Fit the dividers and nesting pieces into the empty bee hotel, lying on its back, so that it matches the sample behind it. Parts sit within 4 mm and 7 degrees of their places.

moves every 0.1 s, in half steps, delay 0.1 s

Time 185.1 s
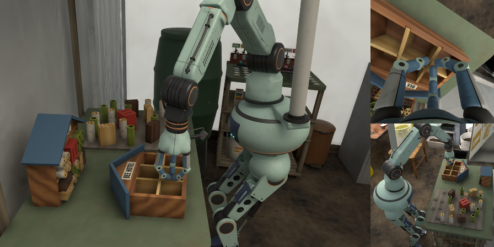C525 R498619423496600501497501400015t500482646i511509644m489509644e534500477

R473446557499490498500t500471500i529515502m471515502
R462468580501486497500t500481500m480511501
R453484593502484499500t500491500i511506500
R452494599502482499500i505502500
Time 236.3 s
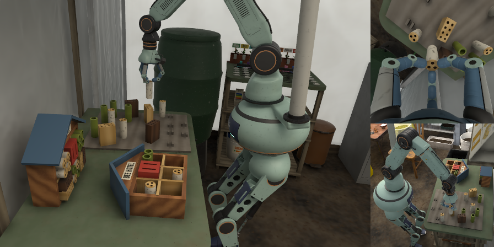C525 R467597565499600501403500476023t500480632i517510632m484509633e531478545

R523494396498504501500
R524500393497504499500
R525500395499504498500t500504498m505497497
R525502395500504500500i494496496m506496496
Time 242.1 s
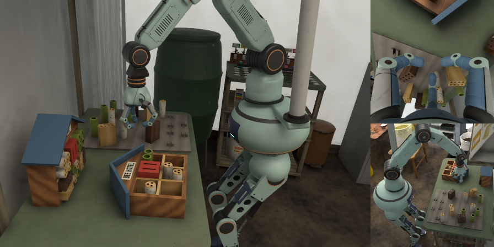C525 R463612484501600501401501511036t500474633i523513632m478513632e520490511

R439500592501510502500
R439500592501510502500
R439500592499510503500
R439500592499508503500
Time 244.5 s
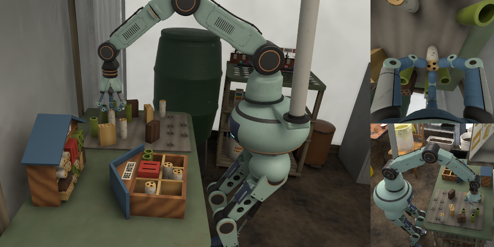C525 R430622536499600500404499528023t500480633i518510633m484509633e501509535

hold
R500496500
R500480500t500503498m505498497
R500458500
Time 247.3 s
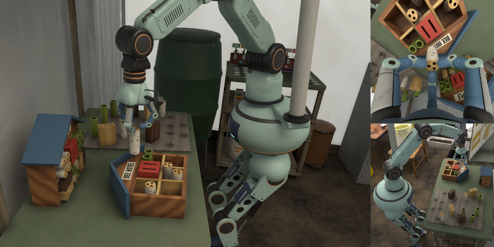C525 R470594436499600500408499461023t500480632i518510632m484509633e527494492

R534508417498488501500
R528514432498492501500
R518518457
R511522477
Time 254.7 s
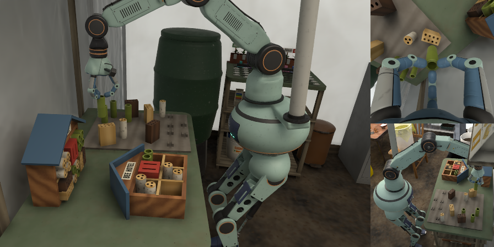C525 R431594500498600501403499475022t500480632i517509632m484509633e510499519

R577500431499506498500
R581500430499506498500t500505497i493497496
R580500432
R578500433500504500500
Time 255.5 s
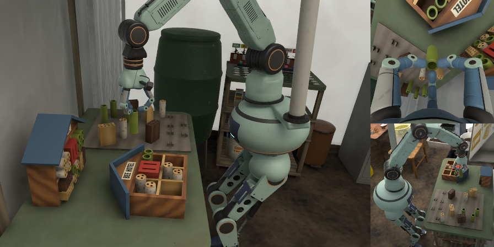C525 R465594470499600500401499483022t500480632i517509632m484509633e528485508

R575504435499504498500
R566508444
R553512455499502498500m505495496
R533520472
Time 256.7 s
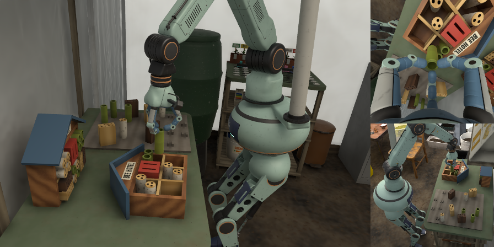C525 R486601452500600500401500486022t500480632i517509632m484509633e535483500

R492530502
R494536501
R498542501
R503552505
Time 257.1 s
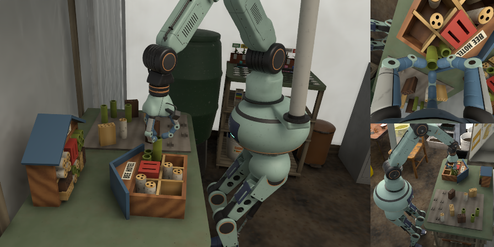C525 R485609452499600500401499486022t500480632i517509633m484509633e531487497

R505560509
R503554510
R501538506t500504497i496497497m504496497
R501520502t500501499i498499499m501499499
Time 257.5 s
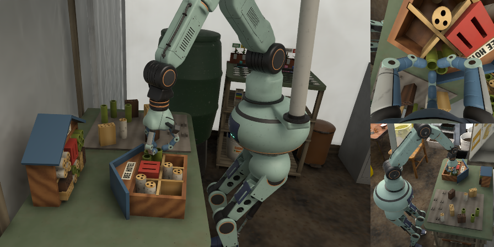C525 R485620454499600500401499486022t500480632i517509633m484509633e527492494

Rt500499500i501501500m499501500
Rt500497500i503502500m497502500
Rt500496500i504502500m496503500
Rt500497500m496503500
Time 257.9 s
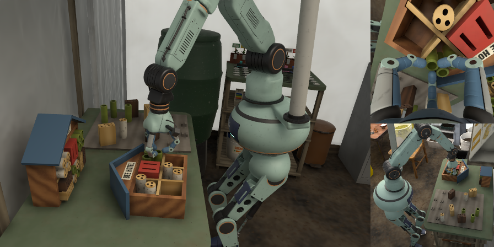C525 R485622454499600500401499486026t500478632i519510632m483510632e526493494

Ri502501500m497502500
hold
Ri500501500
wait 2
R497478504t500499500i502501500m498501500
R492458511
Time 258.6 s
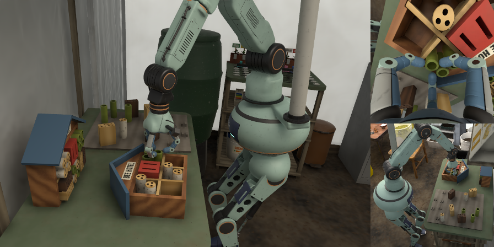C525 R485622454499600500401499486032t500475632i521512632m479512632e526493494

R477454534
R459464557
R445478573
R439490583
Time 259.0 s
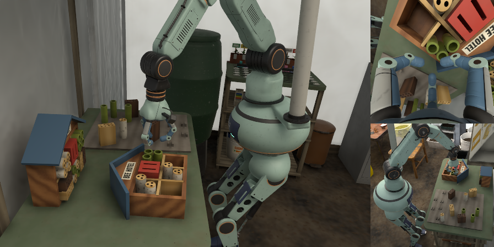C525 R481613461499600500401499486035t500475632i523513632m477513632e528489500

R438496586
R438498586
R437500588
R436500586
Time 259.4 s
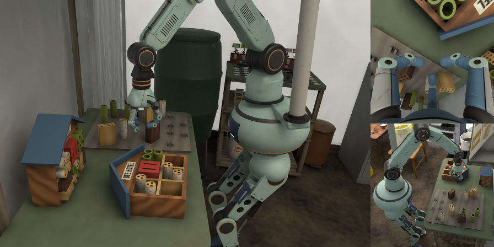C525 R467612479499600500401499486036t500475632i523513632m477513633e523489509

R438500586
R438500586
R440502585
R436500586
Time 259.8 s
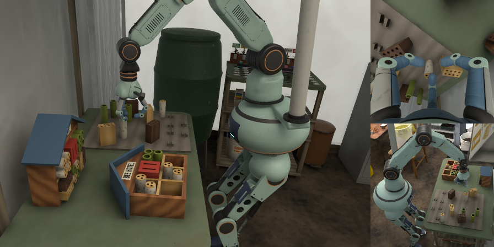C525 R454612498499600500401499486036t500475632i523513632m477513633e517492518

R438500586
R436500586501498502500
R438500586
R438500586
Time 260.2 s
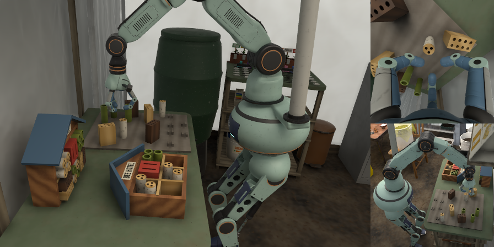C525 R440612517499600500401499485036t500475632i523513632m477513633e510498526

R438502586
R439504583
R444512576
R457518560
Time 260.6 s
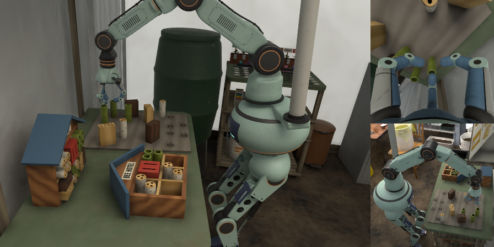C525 R427612536499600500401499485036t500475632i523513632m477513633e503507535

R472524537
R485526519
R495518507500500500500
hold
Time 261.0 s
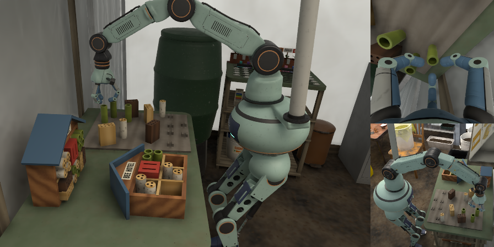C525 R420617545499600500401499485036t500475632i523513632m477513633e498516540

hold
hold
R502516499
R500530500t500505500i496498500m504497500
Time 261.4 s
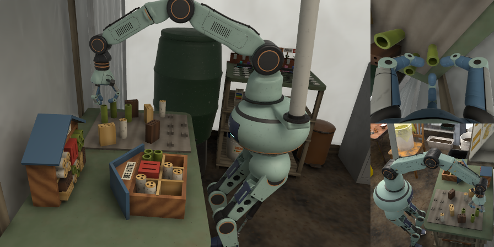C525 R420618545499600500401499485036t500475632i523513632m477513633e498516540

R499524498
Ri496498500m504498500
R500500500t500503500i496498500m504498500
Ri496498500m504498500
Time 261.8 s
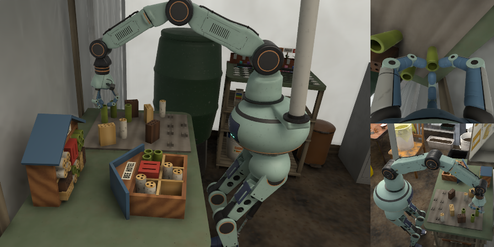C525 R420622545499600500401499485027t500479632i519511632m481511633e497519540

Rt500503500i496498500m504498500
Rt500499500i499499499m501499499
Rt500501498i496498497m503498497
R500498500t500502498m504498497
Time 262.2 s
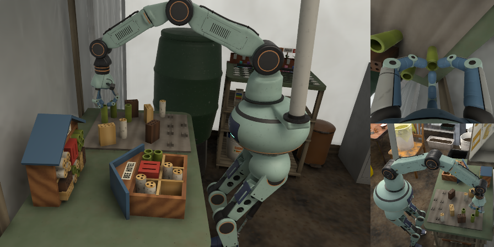C525 R420622545499600500401499485023t500480633i517510633m483510633e497519540

R500480500i495498497m505498497
R500458500t500503498i495497497
R500430500t500504498i494497496m506497496
R501410497i493497496m507496496
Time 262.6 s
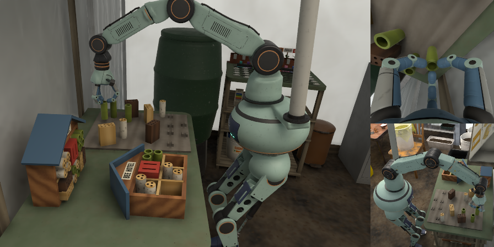C525 R420615545499600500401499485023t500480632i517509632m483510632e498516540

R508410489i493497496
R518424473
R535444446
R551466424
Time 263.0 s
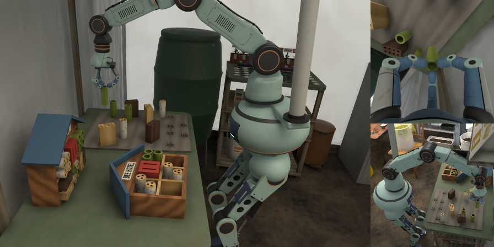C525 R423597541499600500401499485023t500480632i517509632m484509632e504506538

R557484415
R560494411
R561500408
R561500408
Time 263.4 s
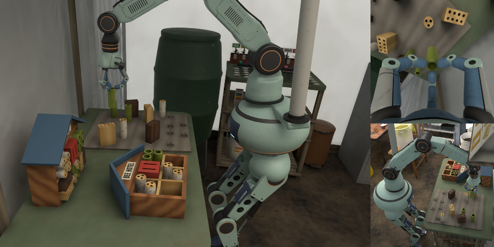C525 R435594522499600500401499485023t500480632i517509632m484509632e512494530

R560500411
R561500408
R563500407
R560500411
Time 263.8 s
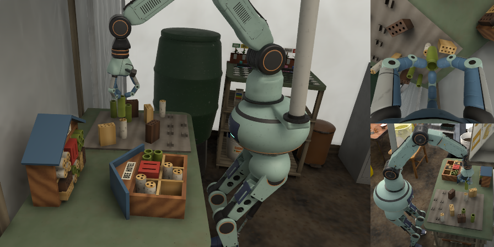C525 R448594502499600500401499485023t500480632i517509632m484509632e520487522

R559500409
R557498410
R560500411499502498500
R562500410
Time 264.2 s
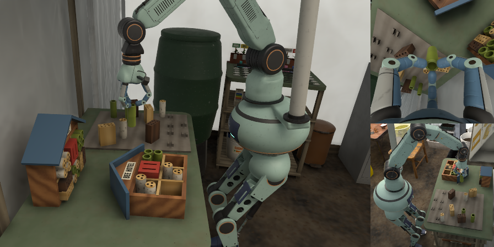C525 R461594482499600500401499485023t500480632i517509632m484509632e526484514

R561500408
R561500408
R560502411
R558504412
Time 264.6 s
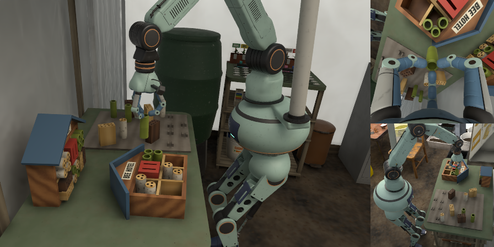C525 R475594462499600500401499486023t500480632i517509632m484509632e532483506

R550508423
R542512438
R528520459
R514522479
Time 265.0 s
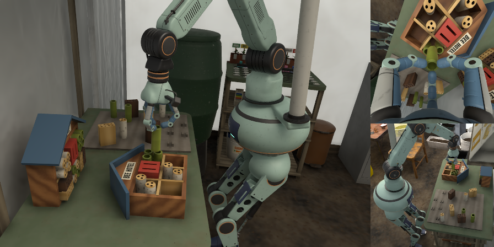C525 R485597447499600500401499486023t500480632i517509632m484509632e535484499

R504514494
Rm505495496
hold
R500500500
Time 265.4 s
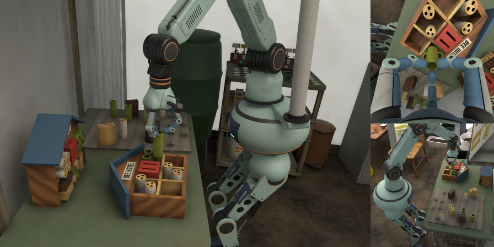C525 R486599445499600500401499486023t500480632i517509632m483509632e534485496

R500502500
R500508500
R499518503499500498500
R494528505
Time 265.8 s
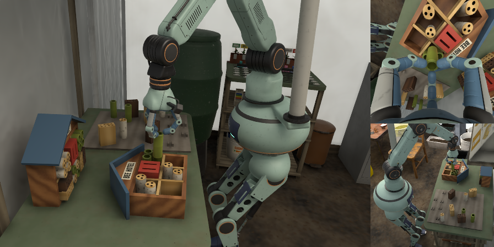C525 R486600445500600499401499486023t500480632i517509632m483509632e534486496

R491534509
R494528505
R499518503
R500512500
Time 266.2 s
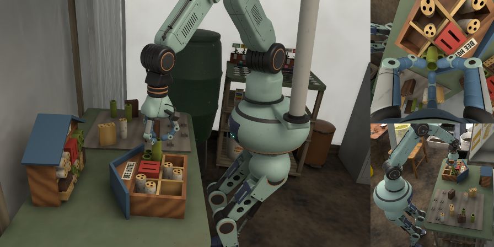C525 R485607446500600499401500486023t500480632i517509632m483509632e531488495

R500512500
R500508500
hold
hold
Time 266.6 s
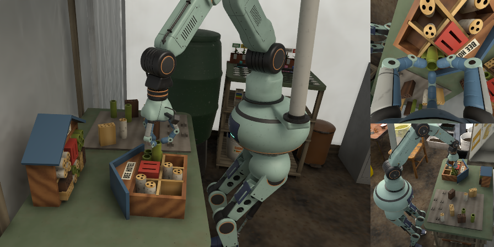C525 R485609446500600499401500486023t500480632i517509632m483509632e531490494

R500516500
R502534499
R501544497
R501544497
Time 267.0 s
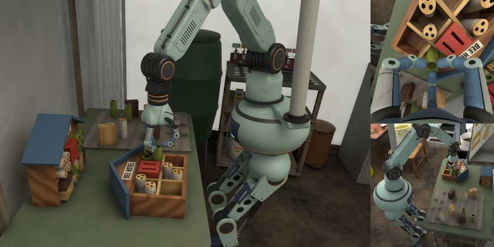C525 R485613446500600499401500486023t500480632i517509632m483509632e529491493

R501538497
R502526499i495499498m504496498
R500512500t500501499i498499499m501499499
Rt500499500i501500500m499501500
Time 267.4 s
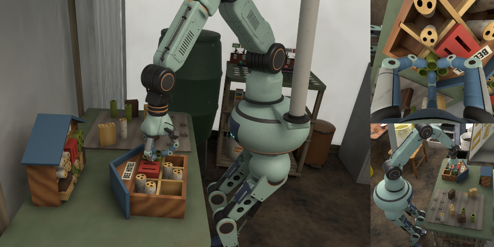C525 R485620446500600499401500486023t500480632i517509632m483509632e527495490

Rt500496500i503502500m497502500
hold
Ri503502500m497502500
hold
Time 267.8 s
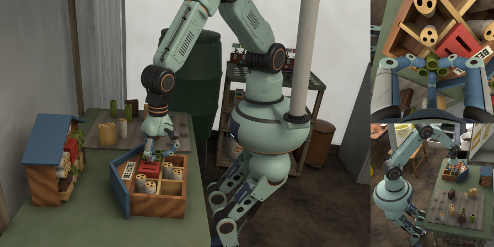C525 R485621446500600499401500486029t500476632i519510632m481511632e527496490

Ri501501500m499501500
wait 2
R499480507500494500500t500495500i505503500m495503500
R498462519500488500500t500494500i506504500m494504500
R495460547500480500500
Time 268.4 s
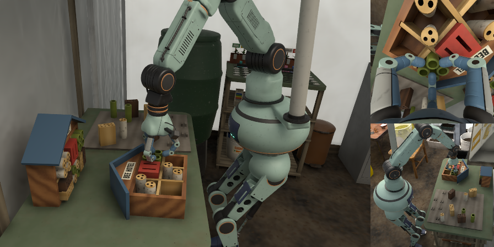C525 R485619446500600499401500484033t500475632i521512632m479512632e527495491

R492468576500472500500
R488482596500466500500
R488492603500464500500
R488498605503462501500
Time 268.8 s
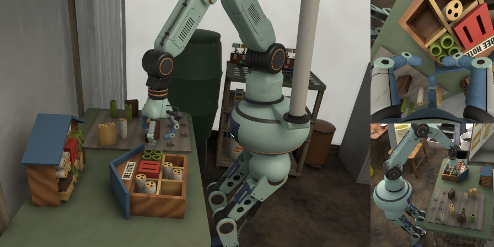C525 R484612461500600499406499465044t500470632i526515632m474515632e529487501

R488500605503460501500
R488500605500458500500
R488500605500460500500
R488500605503462501500
